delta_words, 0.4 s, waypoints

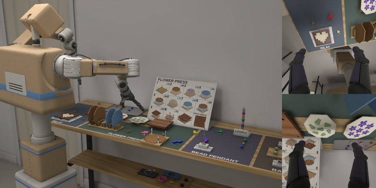R -56 587 1864, 27 83 48, -87 -1 49, 126, tips 0 -75 146, 0 74 147. L -453 431 1964, 0 100 0, 78 0 -63, 126, tips 0 75 146, 0 -74 147. Base. Camera 692, 0 26 97, 100 1 0

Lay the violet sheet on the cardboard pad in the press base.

R left 90 down 8 away 73 tipnear 3 tipleft 1t500500500i500500500 L left 1 away 1 B500500500
